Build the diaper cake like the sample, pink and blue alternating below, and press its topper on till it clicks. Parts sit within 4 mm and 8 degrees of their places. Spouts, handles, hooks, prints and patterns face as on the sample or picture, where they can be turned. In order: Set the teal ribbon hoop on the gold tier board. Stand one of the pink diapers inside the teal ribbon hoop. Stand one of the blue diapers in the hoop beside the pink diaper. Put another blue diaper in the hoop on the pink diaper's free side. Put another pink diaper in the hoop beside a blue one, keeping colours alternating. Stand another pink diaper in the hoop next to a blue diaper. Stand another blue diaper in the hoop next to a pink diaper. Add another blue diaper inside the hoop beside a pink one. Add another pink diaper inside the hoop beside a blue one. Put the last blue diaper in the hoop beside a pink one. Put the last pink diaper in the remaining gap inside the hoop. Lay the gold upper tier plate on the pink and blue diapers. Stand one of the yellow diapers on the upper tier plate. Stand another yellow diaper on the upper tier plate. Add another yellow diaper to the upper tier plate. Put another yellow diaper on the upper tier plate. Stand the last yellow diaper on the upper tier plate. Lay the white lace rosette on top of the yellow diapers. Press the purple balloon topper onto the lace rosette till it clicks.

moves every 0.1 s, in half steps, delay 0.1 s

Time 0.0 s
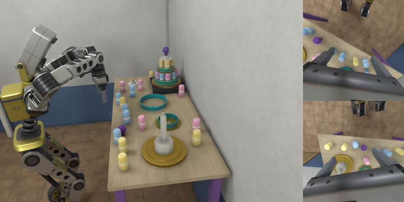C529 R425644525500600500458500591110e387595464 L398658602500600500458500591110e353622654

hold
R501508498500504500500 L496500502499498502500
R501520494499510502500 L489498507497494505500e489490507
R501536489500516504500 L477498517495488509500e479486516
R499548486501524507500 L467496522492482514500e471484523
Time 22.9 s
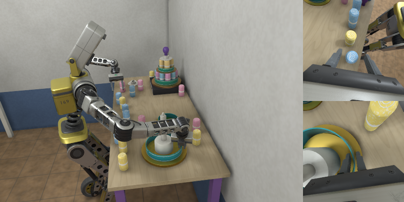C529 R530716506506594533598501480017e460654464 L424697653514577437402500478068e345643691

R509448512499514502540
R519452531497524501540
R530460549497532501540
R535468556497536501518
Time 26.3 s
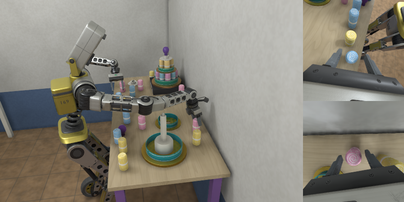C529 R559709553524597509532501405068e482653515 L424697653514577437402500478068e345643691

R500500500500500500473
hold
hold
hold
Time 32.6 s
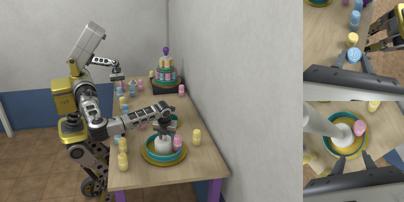C529 R508689488508597525595500470051e437641448 L427694651514577437402500478044e347643692

R498512499e498500499 L546430484
L537446487
L527466490
L517480494
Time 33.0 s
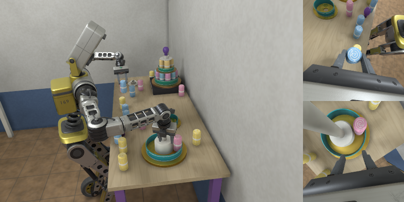C529 R508691488508597525595500470051e436640447 L436680648514577437402500478044e357640693

L508490498
hold
hold
hold
B500500496
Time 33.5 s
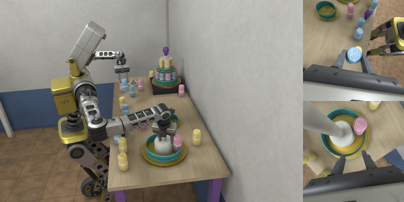C529 R508691488508597525595500470051e436640447 L438678648514577437402500478044e359639694

B500500486
B500500472
B500500459
R499500497 L501500498 B500500447
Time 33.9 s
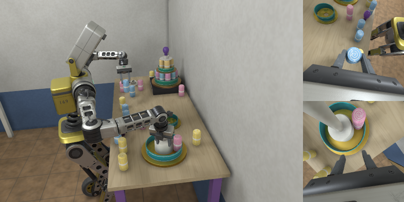C529 R503691480509597524593500464051e431640445 L443678644510577436401500484044e365639694

R499500497 B500500438
B500500432
B500500429
R498500499 B500500430
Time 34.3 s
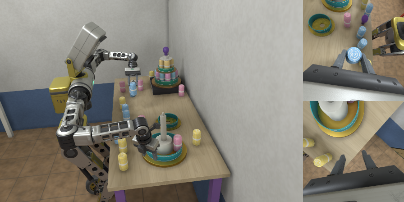C529 R484691456514597522585500447051e409640437 L457678629497577436400500504044e389639694

B500500433
R500500500 L500500500 B500500440
B500500450
R502500501 B500500462
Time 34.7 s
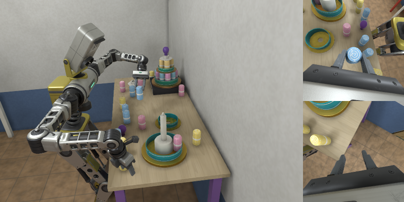C529 R461691437518597519572500431051e382640433 L469678612485577438403500523044e416639688

B500500475
R502500501 B500500489
R503500502 L499500502
hold
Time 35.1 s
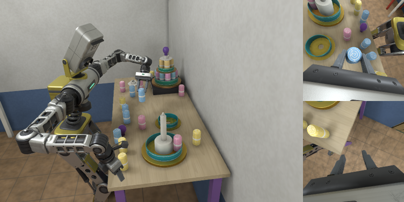C529 R453691432519597518568500427051e371640433 L472678606481577439404500529044e426639685

hold
hold
L508498486500498500500
L517496470500494500500
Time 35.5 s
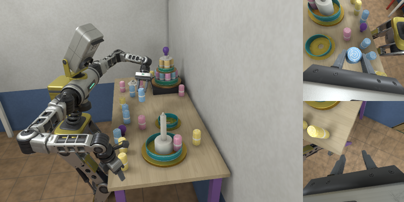C529 R454691432519597518568500427051e372640433 L472678606481577438404500529044e426639685

L529494450500490500500
L537494434500486500500
L545492420500484500500
L551490414500484500500
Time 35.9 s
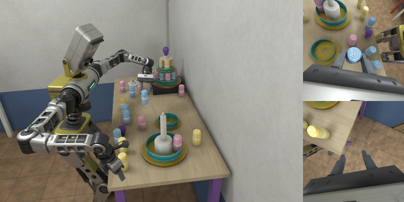C529 R453691432519597518568500427051e372640433 L478677593486577437402499521044e434638680

L552490412500482500500
L552490412499482497500e559480444
L550488411499482497500
L550488411500482500500
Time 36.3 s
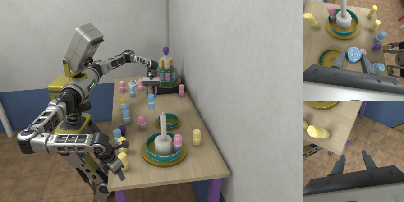C529 R453691432519597518568500427051e372641433 L490675574495577436400500508044e448635669

L551490414500482500500
L551492414498482499500
L551490414498482499500
L552490412500482500500
